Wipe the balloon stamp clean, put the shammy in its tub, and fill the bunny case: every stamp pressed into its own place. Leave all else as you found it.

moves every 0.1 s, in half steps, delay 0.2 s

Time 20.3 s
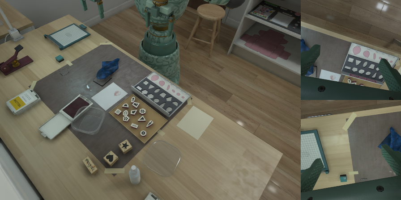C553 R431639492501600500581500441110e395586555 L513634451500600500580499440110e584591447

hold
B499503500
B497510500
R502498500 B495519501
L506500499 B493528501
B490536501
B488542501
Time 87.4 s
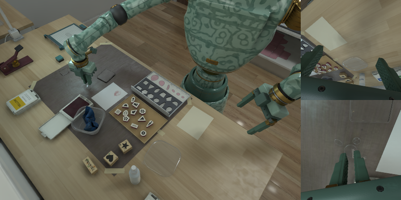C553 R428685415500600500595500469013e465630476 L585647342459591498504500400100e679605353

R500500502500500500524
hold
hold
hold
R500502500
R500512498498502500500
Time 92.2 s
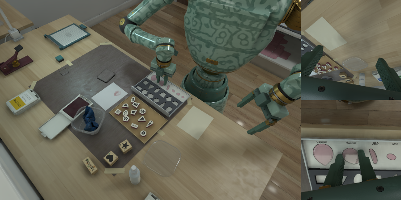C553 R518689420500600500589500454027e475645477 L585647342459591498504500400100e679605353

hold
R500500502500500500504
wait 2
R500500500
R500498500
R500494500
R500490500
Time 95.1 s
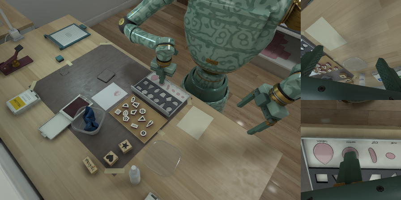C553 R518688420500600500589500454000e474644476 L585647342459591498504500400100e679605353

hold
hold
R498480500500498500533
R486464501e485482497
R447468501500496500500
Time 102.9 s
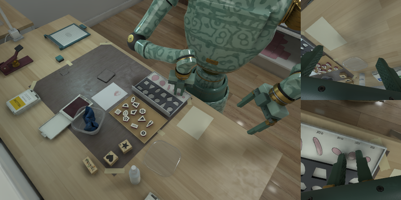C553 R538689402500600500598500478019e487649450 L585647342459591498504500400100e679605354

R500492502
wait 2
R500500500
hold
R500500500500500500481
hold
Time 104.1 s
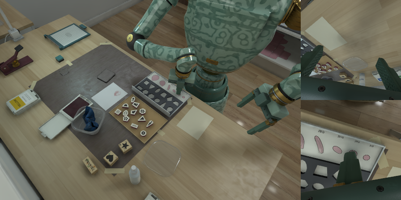C553 R538688402500600500598500478000e486648449 L585647342459591498504500400100e679605353

R502512500
R500512500
hold
R500506502
R500498502e502504502
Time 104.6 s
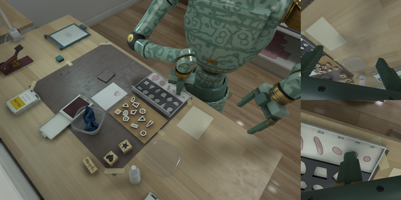C553 R538689402500600500598500479000e486649450 L585647342459591498504500400100e679605354

R500494502
hold
hold
R500498500
hold
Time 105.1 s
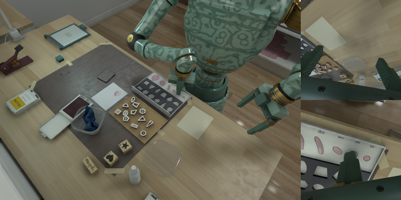C553 R538688402500600500598500478000e486649450 L585647342459591498504500400100e679605353

R500488500500500500520
R500470502
R475464505500496500500
R427474513500488500500e456476542
R392486521500482500500e451482580
R377496526500480500500e454482593
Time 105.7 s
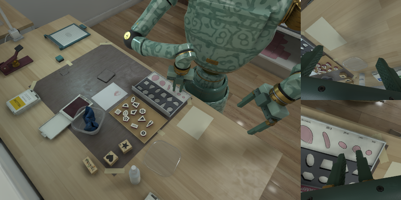C553 R534682403500600500598500481020e483645448 L585647342459591498504500400100e679605353

R370500525500480500500e462480592
R370500523500480502500e469476586
R370500523500480502500e475472577
R370500525500478502500e479472568
R370500523500478502500e483474557
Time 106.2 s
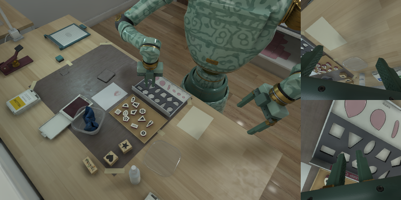C553 R500681409500600500600500499020e471639472 L585647342459591498504500400100e679605354

R370498523500480502500e487474546
R370498523500480502500e491478535
R370498523500478502500e493482524
R370500523500478502500e494488511
R370500523498478502500e496494499
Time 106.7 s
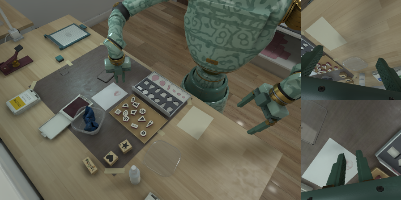C553 R460681416501600500598499521020e466631487 L585647342459591498504500400100e679605354

R374500522498480502500e497498486
R378500522500480502500
R404508518500484502500
R447522509500490502500
R480526502
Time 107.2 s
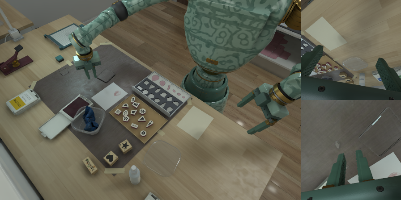C553 R428682422501600500593499538020e465630483 L585647342459591498504500400100e679605354

hold
hold
hold
hold
hold
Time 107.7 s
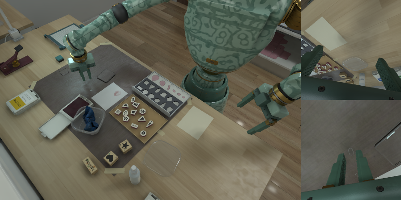C553 R425685422500600500592500540020e466631481 L585647342459591498504500400100e679605354

R500514500500504500500
R500526500500508500500
R500528500500506500500
R500520502
R502510502
hold
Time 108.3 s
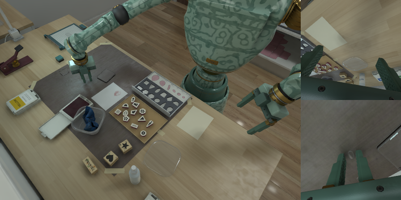C553 R425690422500600500593500536020e467633480 L585647342459591498504500400100e679605354

hold
R500502500500500500489
hold
hold
R500502500500500500497
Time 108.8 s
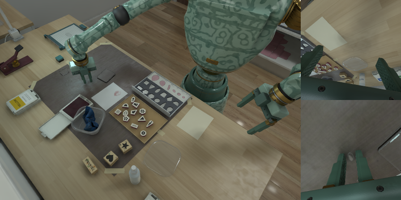C553 R425691422500600500593500536010e467633480 L585647342459591498504500400100e679605354

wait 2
R500500500
R500486502
R502468502
R506448501
R518442498
R556462492
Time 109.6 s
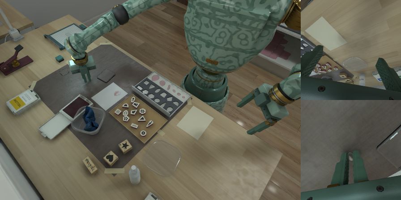C553 R425686422500600500593500536010e465631482 L585647342459591498504500400100e679605354

R597486486
R619498485e508506529
R625500484e508510519
R627502484500498498500e506510507
R629502483e505512497
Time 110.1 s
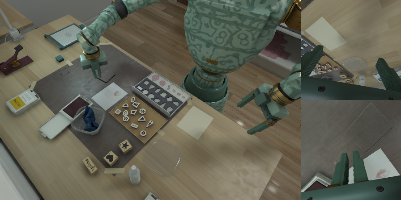C553 R443679419499600500593501536010e465629488 L585647342459591498504500400100e679605354

R629500481e507516484
R627500482e508522472
R627502482e510526461
R627500482e514528450
R627498482500498498500e518528439
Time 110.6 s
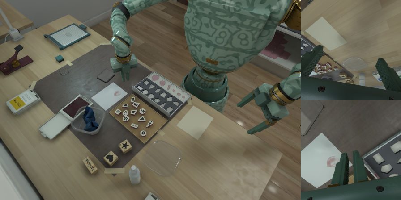C553 R477679415499600500593501537010e467633486 L585647342459591498504500400100e679605353

R627500484e520528430
R625500484e526528421
R623500482e533526413
R617502484502498498500e539522414
R603510486e542522426
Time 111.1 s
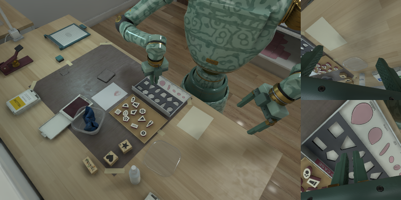C553 R511680410499600500593501538010e472641469 L585647342459591498504500400100e679605353

R562522491e536526466
R522530497e526528505
R502522502
hold
R500500500
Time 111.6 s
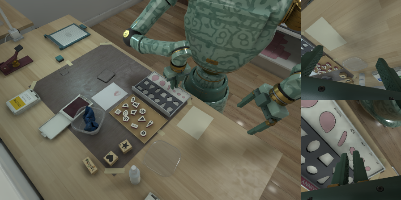C553 R533684407500600501592500538010e482647455 L585647342459591498504500400100e679605353

hold
hold
R504508499
R506518499
R504520499
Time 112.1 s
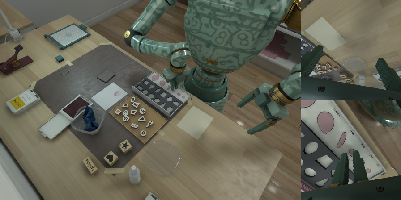C553 R533685407500600500592500538010e482648456 L585647342459591498504500400100e679605353

R502516500
R502508500498500500500
hold
hold
R500500500500500500504
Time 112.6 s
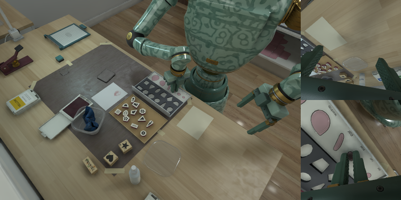C553 R533689407500600500592500538010e485651458 L585647342459591498504500400100e679605353

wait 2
R500500502
hold
R500496502
R500492502
R500490500
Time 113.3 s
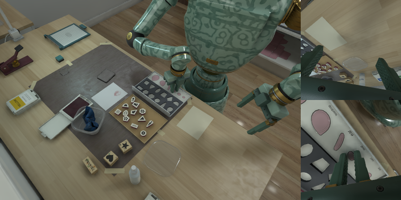C553 R533689407500600500592500538014e485651458 L585647342459591498504500400100e679605353

R500490500
hold
hold
hold
R500498500500500500486
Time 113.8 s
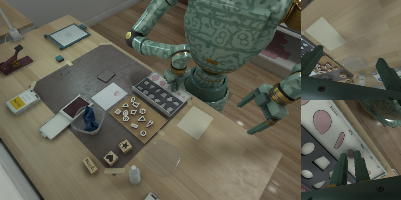C553 R534687407500600500592500539014e484650457 L585647342459591498504500400100e679605353

hold
hold
hold
R500504500
R500508500
R500510502
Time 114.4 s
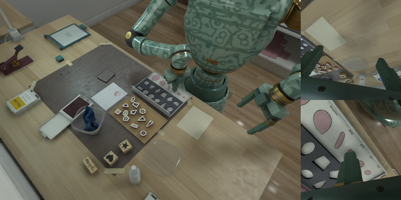C553 R533687407500600500592500539000e484649456 L585647342459591498504500400100e679605353

R500512502
R500512502e510510510
Re510510508
R500506502
R500498502
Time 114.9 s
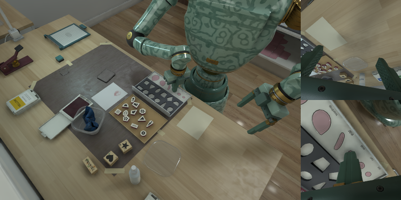C553 R533689407500600499592500539000e485651458 L585647342459591498504500400100e679605354

R500494502
R500494502
hold
R500498500
hold
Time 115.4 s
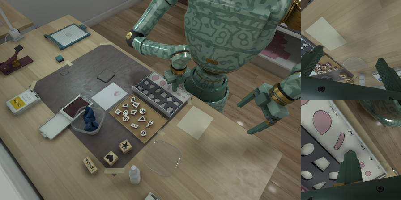C553 R533688407500600500592500539000e484650457 L585647342459591498504500400100e679605353

R498488500500500500515
R496470501
R467466501e473474499
R423474502500498500500e463474536
R388486503e460476562
R374494504500498500500e464478571
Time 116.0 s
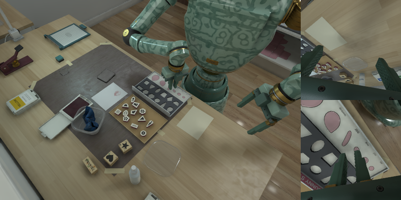C553 R528682407500600500592500539015e481646456 L585647342459591498504500400100e679605354

R370498503500496500500e471478565
R367498501500496502500e477478558
R367498501500496502500e483480546
R368500503e487482535
R368500503498498502500e489486525
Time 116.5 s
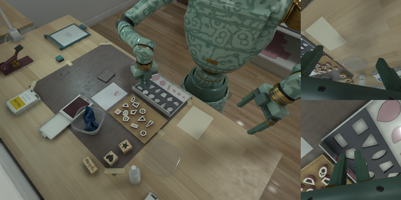C553 R493681407501600500591499542015e472640473 L585647342459591498504500400100e679605354

R367500501498496502500e490488512
R367500501e494490499
R367498501500496502500e495492485
R372498502e495494475
R375500500498498502500
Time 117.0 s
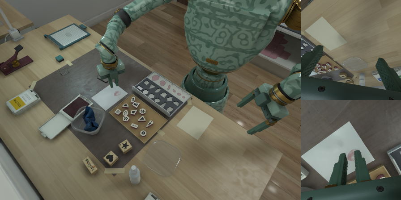C553 R457681408501600500590499544015e469636478 L585647342459591498504500400100e679605354

R400508501498498502500
R441522500
R475524499501498504500
hold
hold
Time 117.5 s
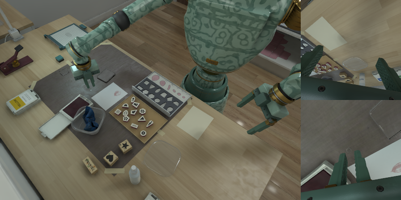C553 R432684408501600500589499546015e468635470 L585647342459591498504500400100e679605353

R502500500
hold
R502508500500500500505
R502520498
R500526498
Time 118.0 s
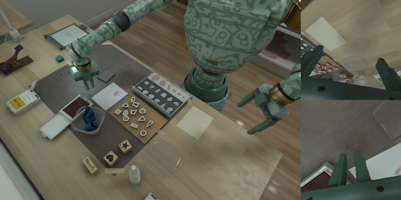C553 R432685408500600500588500547015e468635470 L585647342459591498504500400100e679605353

R500524500
R500516502
R502506502
hold
hold
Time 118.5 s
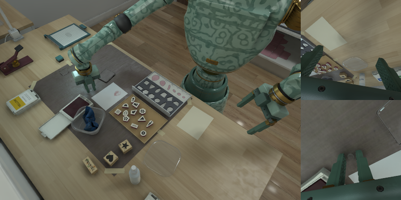C553 R432691408500600500588500547020e469637469 L585647342459591498504500400100e679605353

hold
R500500500500500500489
hold
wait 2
R500492500498500500497
R500474502
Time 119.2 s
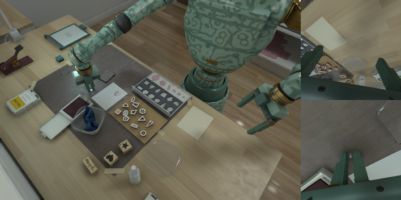C553 R432691408500600500588500547011e469637469 L585647342459591498504500400100e679605353

R504456501
R512444499
R540452498
R584476493
R616494490e509514523
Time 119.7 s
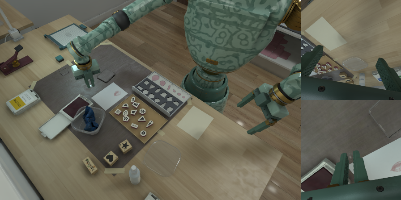C553 R434681407499600499588501547010e467634471 L585647342459591498504500400100e679605353

R631500489502500498500e511516514
R632502487e509512504
R632502487e509512492
R630500487e508514482
R632500487e510514471
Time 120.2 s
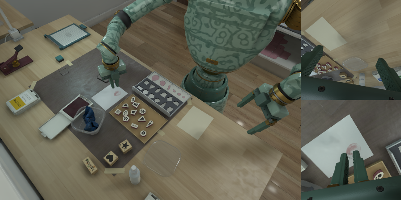C553 R466679404499600500588501547010e469636476 L585647342459591498504500400100e679605354

R630500487e515514462
R632500489e518516451
R632500487e522516440
R630500487e528516431
R628500487e535514425
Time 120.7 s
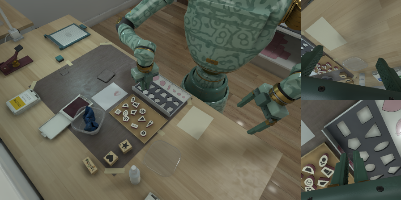C553 R501680401499600500588501547010e472640467 L585647342459591498504500400100e679605354

R630500487e542512420
R626500488e550510418
R618504489e555508423
R590514491e543504444
R544528495e525510483
